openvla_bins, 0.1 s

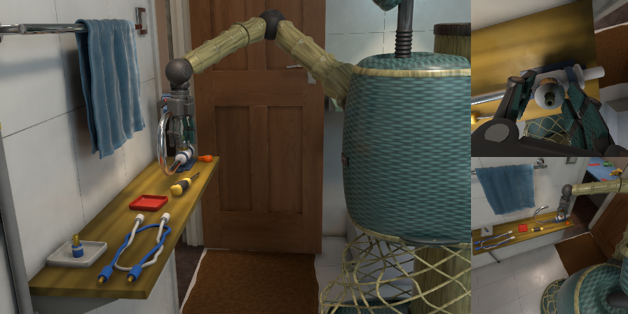R -179 -56 1573, 3 96 27, 60 -24 76, 53. Base. Camera 457, -4 -96 -27

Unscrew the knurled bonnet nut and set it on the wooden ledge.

128 128 127 129 167 139 121 128 128 128
